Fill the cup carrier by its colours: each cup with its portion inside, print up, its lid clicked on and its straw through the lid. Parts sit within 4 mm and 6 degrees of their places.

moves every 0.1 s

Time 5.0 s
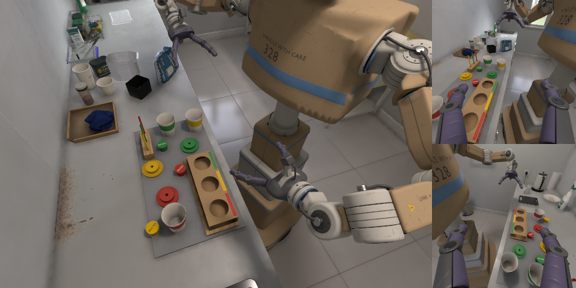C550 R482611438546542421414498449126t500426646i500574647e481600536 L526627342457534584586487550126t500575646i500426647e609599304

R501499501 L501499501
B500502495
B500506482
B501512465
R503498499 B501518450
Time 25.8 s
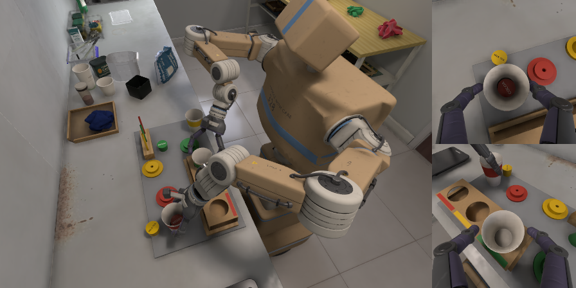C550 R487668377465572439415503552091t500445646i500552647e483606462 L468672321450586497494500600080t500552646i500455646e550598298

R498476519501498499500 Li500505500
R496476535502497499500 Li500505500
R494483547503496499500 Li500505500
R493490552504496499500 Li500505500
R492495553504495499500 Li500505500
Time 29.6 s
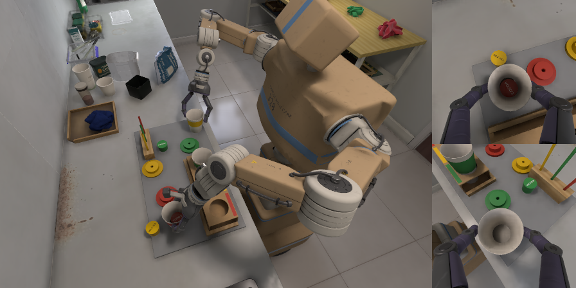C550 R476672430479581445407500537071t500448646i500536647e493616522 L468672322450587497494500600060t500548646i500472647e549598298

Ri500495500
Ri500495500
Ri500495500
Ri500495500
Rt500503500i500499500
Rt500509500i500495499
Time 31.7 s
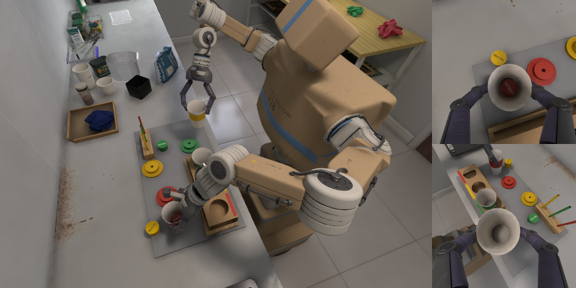C550 R481643408485582444404500527060t500452646i500529646e488596502 L468672322450587497494500600059t500548646i500472647e549597298

R513497445500493500500
R513500444499493500500
R513500445499492500500
R512500446499492501500
R512500446499493501500
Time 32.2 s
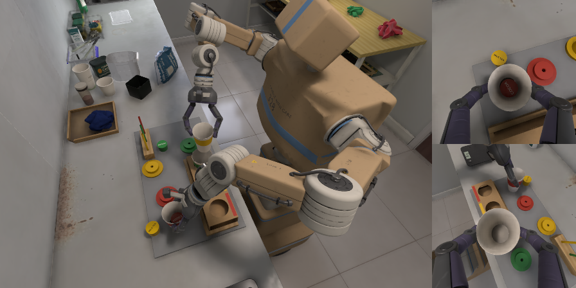C550 R487644378493582443401500513060t500452646i500529646e486593474 L468672321450587497494500600059t500548646i500472647e550597298

R512504446499493501500
R511510450499493500500
R509521456499494500500
R507529466499496501500
R504530481499497501500
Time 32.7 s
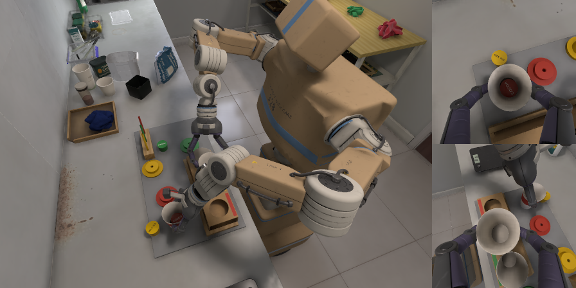C550 R492654355499582443400500503060t500452646i500529646e490596451 L468672321450586497494500600059t500548646i500472647e550597298

R502525493
R500514500
hold
hold
hold
hold
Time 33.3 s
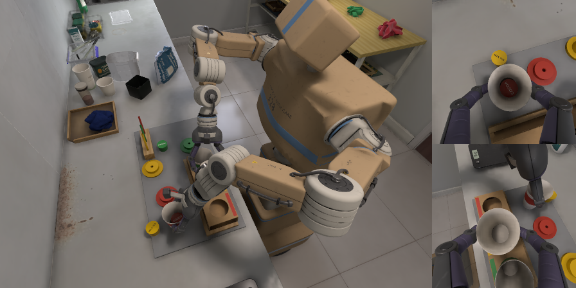C550 R492659354499582442400500502060t500452646i500529646e489601449 L468672321450586497494500600059t500548646i500472647e550597298

hold
R500499503
hold
R500499503
hold
hold
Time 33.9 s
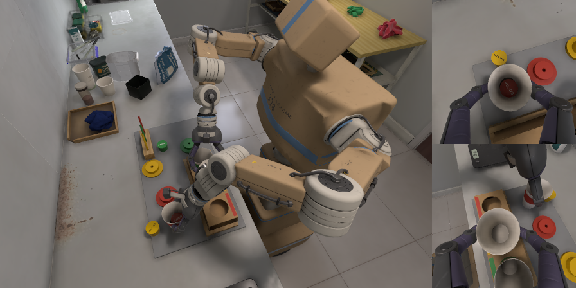C550 R492659355499582442400500502060t500452646i500529646e489601449 L468672321450586497494500600059t500548646i500472647e550597298

R501505501499500500500
R500512501499500499500
R500517501499501499500
R500519501
R501518501499500500500
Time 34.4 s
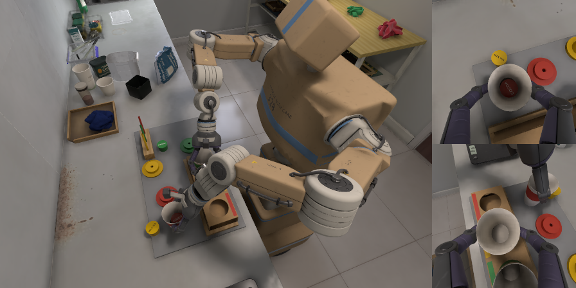C550 R491666354499581441400501503060t500452646i500529646e487606449 L468672321450586497494500600059t500548646i500472647e550597298

R501514501
R501507502
R501501502
hold
hold
hold
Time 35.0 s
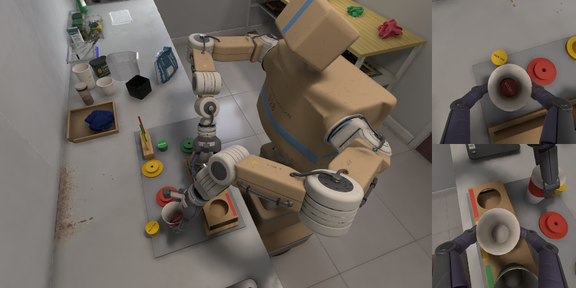C550 R492670354499581441400501503060t500452646i500529646e486609450 L468672321450586497494500600059t500548646i500472647e550597298

R501499501t500505500i500494499 L501493501
R501500501t500502500i500498500 L501487502
Rt500499500i500501500 L504478502500501500500
Rt500497500i500503500 L509471503500503500500
R501497502t500494500i500505500 L518470505500505500500
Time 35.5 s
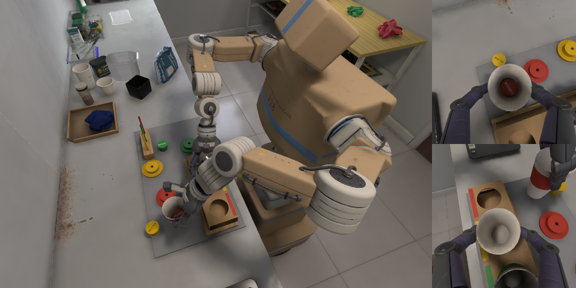C550 R492671354500581441400501502065t500450646i500531647e486609450 L471662322450586499497500600059t500548646i500472647e552593298

R501495502t500489500i500521500 L527474507499508500500
R501488501t500493500i500518500 L533483508499510500500
R499480502t500500501 L536491509500511500500
R493473511500504501500t500507500i500505499 L538496509500511499500
R486471521499509501500t500508500 L538499509500511499500
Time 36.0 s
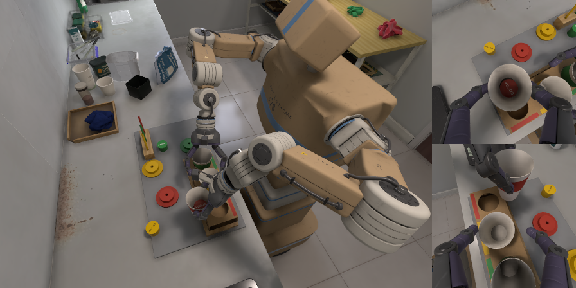C550 R490662357497581441400500506086t500446646i500549647e487604452 L489656326450586507515501599059t500548646i500472647e566590290

R479478532497513501500 L535500510500511500500
R473487539497515501500 L532502509500510499500e521504489
R470496542497517501500 L523504507500507499500e514503493
R470500542497518502500 L514505505500504499500
R471502541497517502500 L506502502
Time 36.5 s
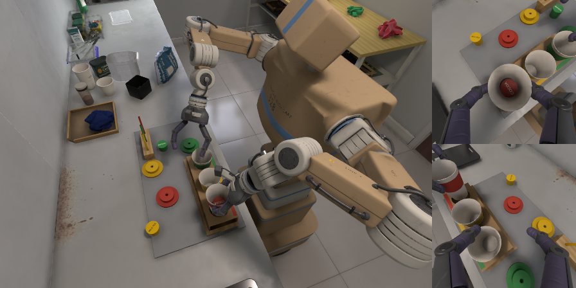C550 R474658377477576440406499535083t500450646i500549646e482602470 L501659329451586513528501596059t500548646i500472647e575592284

R471502541498517502500 L503500501
R471503541498517501500
R471504540497517502500
R470508539497517502500
R470513536497516502500e500511523
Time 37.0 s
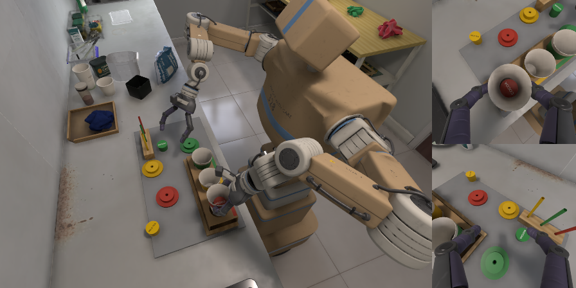C550 R458661398457572446422500562083t500450646i500549646e481606487 L501659329452586514528501596059t500548646i500472647e575592284

R472523528498514501500e499516517
R476530519499511501500e498521510
R483529510499507501500e497521504
R492521503
R498511500
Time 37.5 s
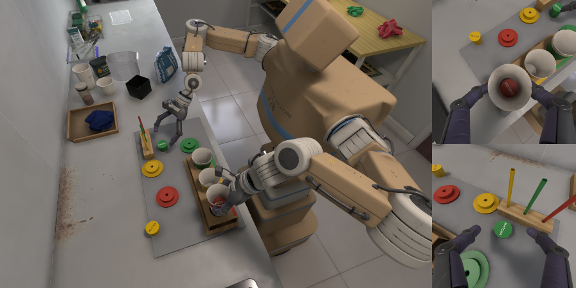C550 R448675405449571451431500572083t500450646i500549646e481615493 L501659329452587513528501596059t500548646i500472647e575592284

hold
hold
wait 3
R502498499
hold
hold
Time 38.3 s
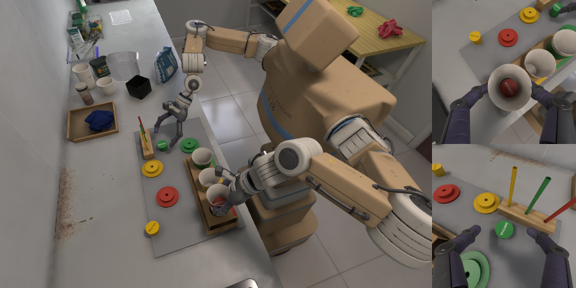C550 R448675404449571451431500572083t500450646i500549646e480615492 L501659329452587513528501596059t500548646i500472647e575592284

hold
R499507499t500509500i500488500 L500505502500501501500
R497515497 L500513502i500510497
R495518497t500509500i500488500 L500519502
R496517497t500506500i500488500 L501520502
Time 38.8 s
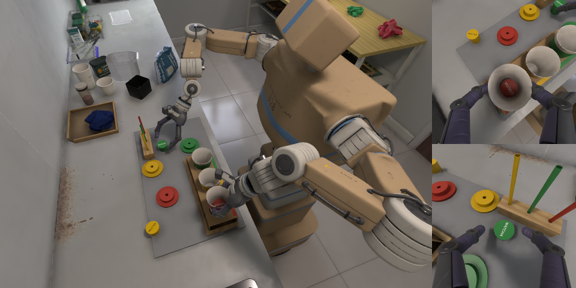C550 R447680403449571451431500572064t500458646i500539646e480619491 L500664329451586514529501596059t500548646i500472646e574595283

R498510499t500508500i500488500 L501519501i500508498
R500503500t500511500i500489500 L501515501
Rt500512500i500495500 L501507501
Rt500501500
Rt500503499i500492498
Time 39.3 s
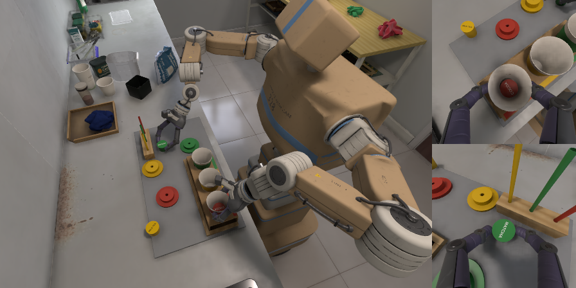C550 R446683403449571451431500572040t500471646i500527647e480621491 L501670329451586514529501596059t500548646i500472646e572598283

Rt500504499i500489498
Ri500490498
hold
Rt500506499
Ri500493499 L501499501
R501497501 Lt500496500i500506499
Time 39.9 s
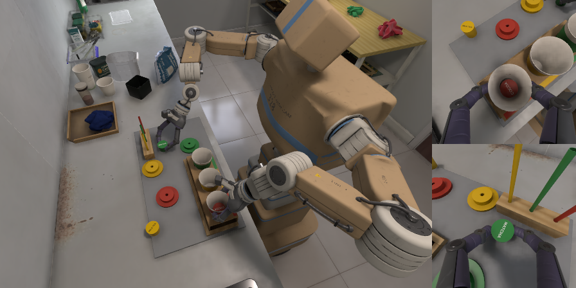C550 R446683403449571451431500572035t500471646i500523646e480621491 L501670329451586514529501596059t500548646i500472646e572598283

R501491500 Lt500499500i500502500
R502482499 L501500501t500501500i500499500
R508472497500499500500 Lt500503500i500497500
R514465493500498500500 Lt500505500i500495500
R522464487500496500500 L501497500t500511500i500478500
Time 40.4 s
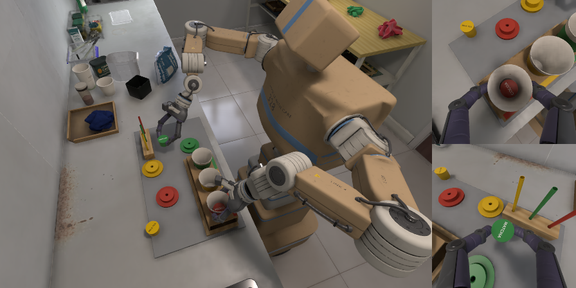C550 R449671400450571450429500571035t500472646i500523647e480615489 L501671330451586514529501596067t500552646i500468647e572598283

R529467483501495500500 L501494500t500508500i500481500
R534472479500494500500 L501486501t500501500i500486500
R536478479500494500500 L498480500t500494500
R538482478500494500500 L481482496500498501500t500491500
R538483477500493500500 L463488491500496502500e481494511
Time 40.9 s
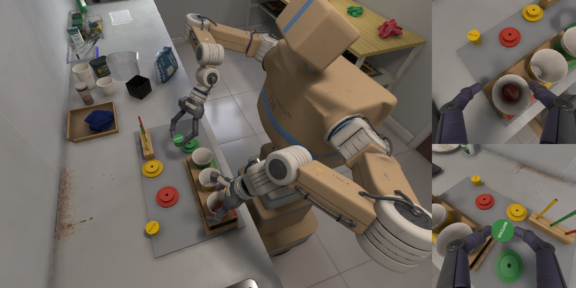C550 R468659389456570445422500563035t500472646i500523647e481603478 L495664328450586513527501596083t500552646i500452647e572596284

R538485477500493500500 L451498488500494503500e473500513
R537488478500493500500 L449506487501494504500e470507513
R536493479500493500500e509485476 L448511487501494504500
R532499482500494500500e511483479 L449512487500494504500
R521509490e506494484 L451513488500494504500
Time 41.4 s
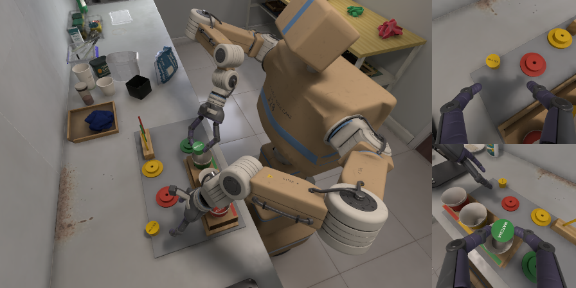C550 R486656377462571440415499553035t500471646i500523647e486594464 L468668321445583509517500599081t500550646i500452647e557598291

R511516496500498499500e499507491 L453515489500494504500
R504519500 L463515492500496503500
R500516501 L475512496500497503500
R501509501i500492498 L488506498
hold
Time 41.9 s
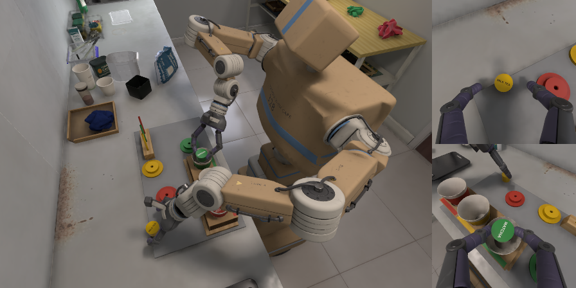C550 R487664376463571440415500552035t500471646i500523647e485598461 L453675317442581506511500599081t500550646i500452647e546605298

R502499502
hold
L501500501
hold
hold
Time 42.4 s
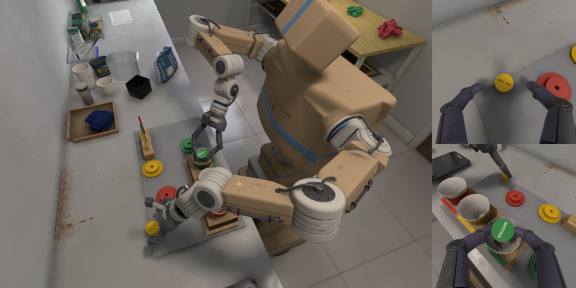C550 R487664376463571440415500552035t500471646i500523647e485598461 L453675317441581506511500599081t500550646i500452647e546605298

R500499502
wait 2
L501498501
hold
R501498501t500502500i500496499 L499502501t500491500i500511500
R502497501t500501500i500499500 L497509502
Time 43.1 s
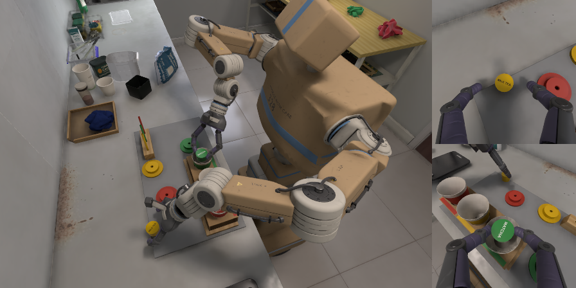C550 R487664377463571440415500552036t500471646i500523647e485599462 L453675317441581506511500599078t500548646i500453647e546605298

Rt500498500i500502500 L495515502t500492500i500511500
R502498501t500496500i500505500 L494517502t500494500i500512500
Rt500489500i500513500 L495513502t500489500i500512500
Rt500478500i500525500 L499505502500500500500t500489500i500511500
Rt500480500i500525500 L501499501t500489500i500506500
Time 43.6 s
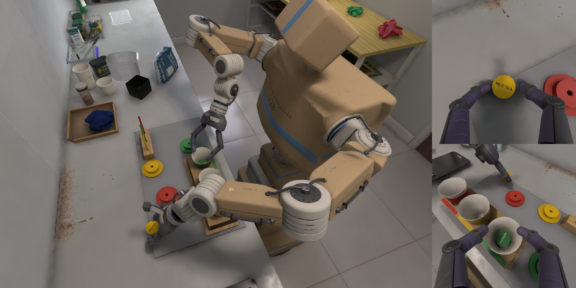C550 R487664377463571440415500552051t500464646i500531647e485598461 L450683317442581506511500599049t500535646i500469647e543610300

Ri500518499 Lt500495500i500504500
R501498501i500508499 Li500504499
Lt500498500i500502500
Li500502499
Lt500497499
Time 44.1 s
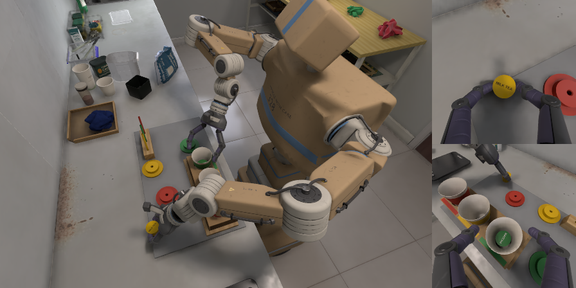C550 R487663377463571440415500552089t500447646i500552646e485598461 L450683317442581506511500599037t500528646i500473647e543610300

hold
Lt500497499
hold
Li500505499
Lt500494499i500510498
L501498502
hold
Li500508498
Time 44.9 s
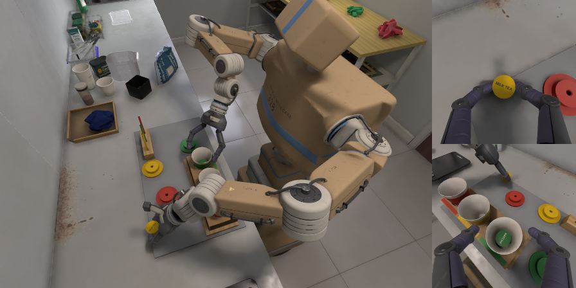C550 R487663377463571440415500552089t500447646i500552646e485598461 L450682318442581506511500599035t500526646i500474647e543610300

Lt500496499i500506499
Lt500497499i500504499
R501498502t500507500i500494500 L501497501t500496499i500505499
R501495504t500503500i500497500 L502488502500501500500t500495499i500508498
R500491508t500506500i500492501 L505478504500502500500t500494499i500509498
R497490516500501500500t500508500i500495500 L516469512500505500500
R495490524501502500500i500495500 L526465521500508500500
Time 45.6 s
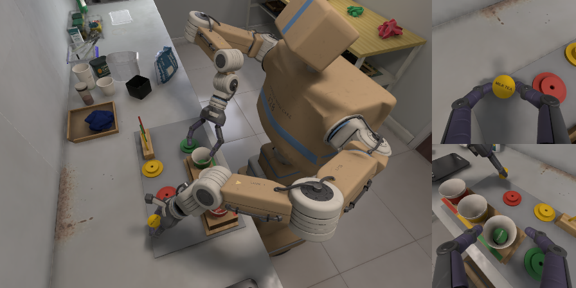C550 R486660381463571440415500553073t500455646i500545647e485596465 L454673321442581509516500599035t500526646i500474647e546605298

R493492531501503500500t500500499i500496500 L535467528500511500500
R492494535501503500500t500499500i500496500 L539472531500513499500
R491497537501502499500t500499500i500499500 L541476533500515499500
R490499537502502499500t500505500i500495500 L542478534500515499500
R490505534502503499500t500503500i500499500 L542480533501514499500
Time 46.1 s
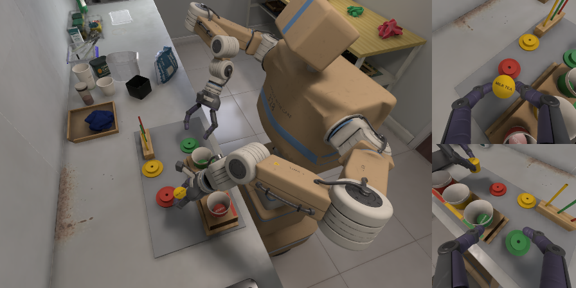C550 R481659399461573443418500557066t500458646i500541647e484596482 L475660337446581522539501592035t500526646i500474647e557596292

R489511531t500503500i500494500 L542480533501515499500
R489520525501502499500t500499500i500501500 L542484533500515500500e515490496
R490527518501502499500t500499500i500501500 L539490532500514500500e512492497
R492528508t500499500 L529503524500510499500
R493527502 L520514515501507499500
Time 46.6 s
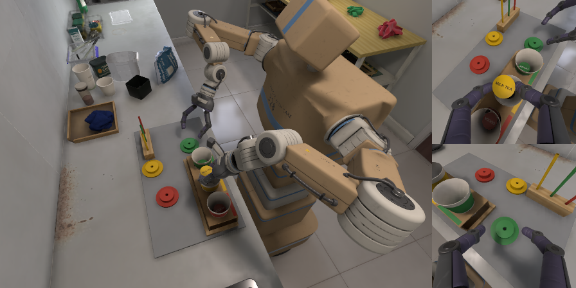C550 R475672409460574446419500559066t500458646i500540647e482607494 L493657352452581534558501582035t500526646i500474647e565592289

R496521499 L509520507
R499513498e497511497 L504519503
R500505499e499502498 L502511501
R501501500e500500500
Re500501499
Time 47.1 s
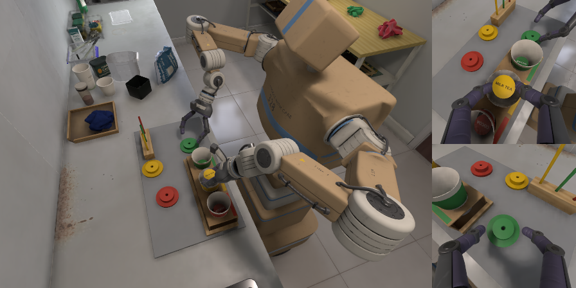C550 R474677408460574446419500559066t500458646i500541647e481611494 L495663353453581535559500580035t500526646i500474647e563596288

hold
L501499500
hold
L501500500
hold
L501499500
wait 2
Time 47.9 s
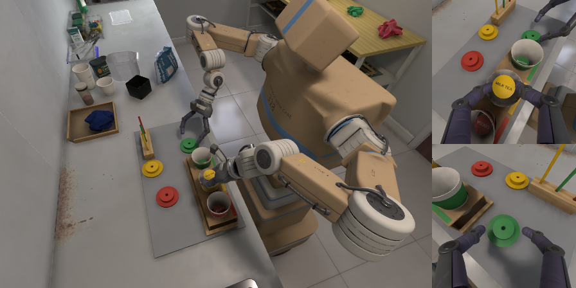C550 R474677408460574446419500559066t500458646i500541647e481612494 L495664353453581535559500580035t500526646i500474647e563596288

R500505498t500505500i500495500 Lt500495499i500507499
R498512495 L500498501t500498500i500502500
R497516494500501500500t500505500i500495500 L500497501t500501500i500499500
R497515495t500505500i500495500 Lt500504500i500497500
R499509497t500505500i500495500 Lt500505500i500495500
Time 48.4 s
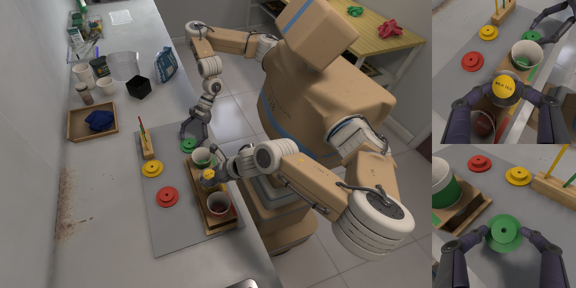C550 R473684406460574446420500560055t500464646i500536647e480617492 L494663353453581535559500580039t500528647i500472647e563596288

Rt500505500i500495500 Lt500517499i500484499
Rt500505500i500495500 Lt500524499i500476499
Rt500505500i500495500
Rt500502500i500499500 Lt500511500
Rt500503499i500494499 Li500495500
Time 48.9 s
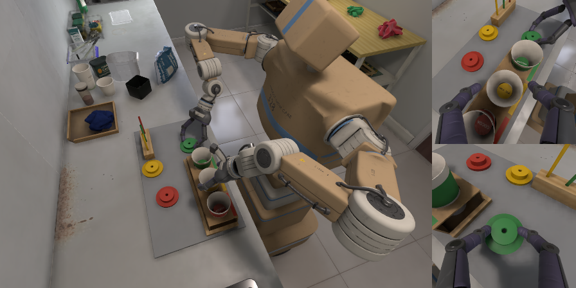C550 R473684406460574446420500560046t500469646i500531647e480618492 L494663353453581535559500580086t500552646i500449646e563596288

Rt500505499i500490498
hold
Rt500506499
Rt500507498
hold
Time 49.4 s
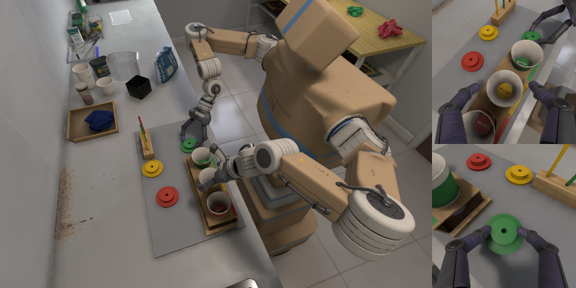C550 R473684406460574446420500560044t500470646i500530647e480618492 L494663353453581535559500580089t500553646i500447647e563596288

hold
L501498501
R502498500
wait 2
R501499500
hold
L501503500t500492500i500505500
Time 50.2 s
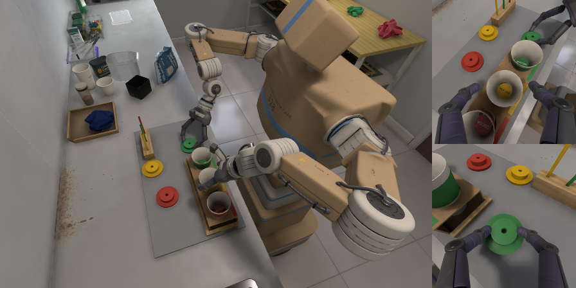C550 R473684405460574446420500560044t500470646i500530647e480618491 L494663353453581535559500580088t500553646i500447647e563596288

L501510500
L501515500t500494500
L500517500499500500500t500499500i500505500
L500513499t500501500i500505500
L501506500t500505500i500505500
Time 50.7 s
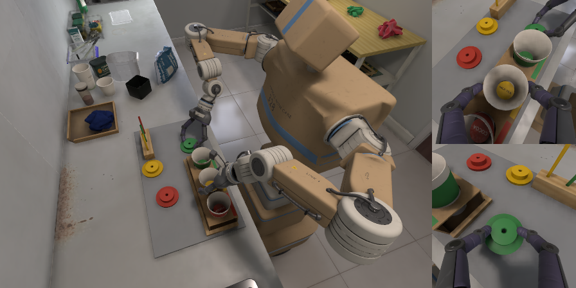C550 R473684405460574446420500560044t500470646i500530647e480618491 L494671352453581535559500580075t500546646i500455647e561600287

Li500505500
Li500505500
Li500505500
Li500505500
Li500505500
Li500505500
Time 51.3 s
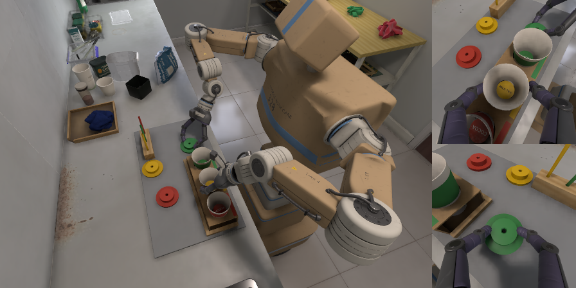C550 R473684405460574446420500560044t500470646i500530647e480618491 L494671353453581535559500580072t500550646i500462647e561601287

Li500505500
Li500505500
Lt500495500i500504499
Lt500492500i500508499
Lt500492500
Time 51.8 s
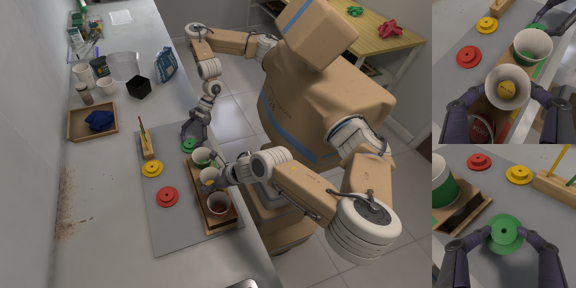C550 R473684405460574446420500560044t500470646i500530647e480618491 L494671353453581535559500580063t500546646i500466646e561601287

Lt500493500i500509499
hold
L500498500t500494500
L499497500501500499500i500509498
L499497500
L500498500501500499500
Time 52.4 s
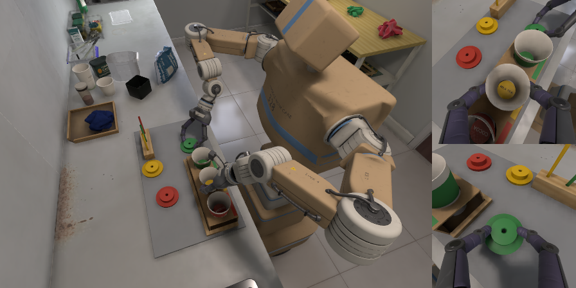C550 R473684405460574446420500560044t500470646i500530647e480618491 L494671352454581535560499580060t500545646i500468646e561601287

hold
hold
hold
R501494500 Lt500497500i500504500
R501488500 L501500501t500501500i500500501
R501481500 Lt500502500i500498500
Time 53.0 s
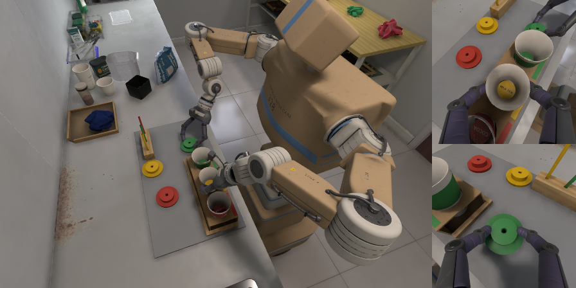C550 R473683405460574446420500560044t500470646i500530647e480616491 L494671352454581536559498580061t500545646i500468646e561601287

R502475500 Lt500505500i500496500
R503469498 L501497500t500510500i500484500
R504466495501499500500 L501494500i500484500
R505465492 L501487500t500503500i500488500
R507466489500499500500 L499481500500499500500t500495500
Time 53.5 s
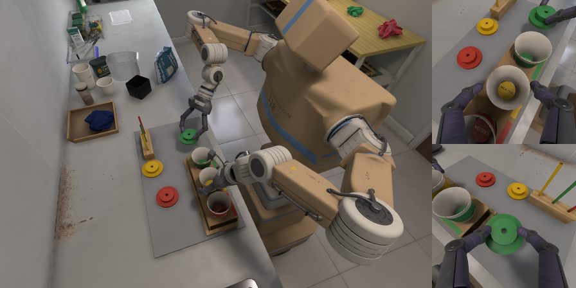C550 R474667403461574446419500559044t500470646i500530647e482604489 L494669352454581536559498580086t500555646i500452647e562600287

R510470484500499500500 L487479498500494501500e497486508
R512475479500498500500 L474481495500488502500
R514484474500497501500 L465488493500484502500
R516492471500497501500 L461496492500483502500
R517497469500497500500e504493467 L459504492500482503500
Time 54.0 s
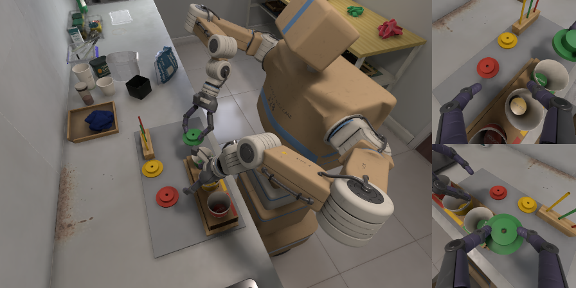C550 R479657393462574445417499556044t500470646i500530647e485595476 L481662350447580527544499590081t500549646i500451647e556595294

R517501471500497500500 L459511492500483503500
R516503474 L463522495500486503500
R513504478499498500500 L469531497500489503500
R509504484499498500500 L480530499499493502500
R506504491 L490522500
